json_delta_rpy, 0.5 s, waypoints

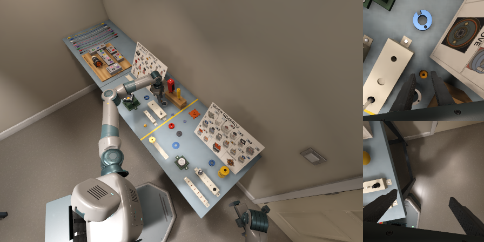R 602 -239 163, 0 0 -100, 0 -100 0, 128. L 458 746 36, 0 0 -100, 50 86 0, 38. Base. Camera 342 -123 1173, 16 46 -87, 94 -34 -1

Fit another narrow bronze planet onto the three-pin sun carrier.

{"right": {"position": {"x": 0.0, "y": 0.0, "z": -0.2}}, "left": {"position": {"x": 0.4, "y": 0.4, "z": -17.5}, "rotation": {"roll": 0.2, "pitch": 0.3, "yaw": 0.4}}, "base": {"forward": 0.0, "left": -0.1, "turn_left": 0.0}}
